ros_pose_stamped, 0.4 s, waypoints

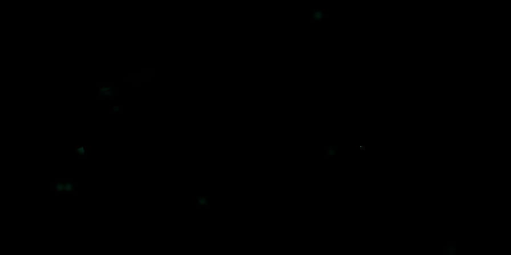R 458 -339 1318, 0 0 -100, 0 100 0, 80. L 542 377 1695, 94 0 34, 0 100 0, 0. Camera -91 497 2100, 72 -40 -56, -49 -87 -1
right_pose: {position: {x: 0.4581, y: -0.3392, z: 1.3183}, orientation: {x: 0.000, y: -1.000, z: 0.000, w: 0.001}}
right_gripper: {position: 0.0800}
left_pose: {position: {x: 0.5416, y: 0.3770, z: 1.6946}, orientation: {x: 0.001, y: 0.573, z: -0.002, w: 0.819}}
left_gripper: {position: 0.0000}

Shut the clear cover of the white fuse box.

right_pose: {position: {x: 0.4585, y: -0.3401, z: 1.3179}, orientation: {x: 0.000, y: -1.000, z: 0.000, w: 0.000}}
left_pose: {position: {x: 0.5833, y: 0.3751, z: 1.6941}, orientation: {x: 0.000, y: 0.572, z: -0.001, w: 0.820}}
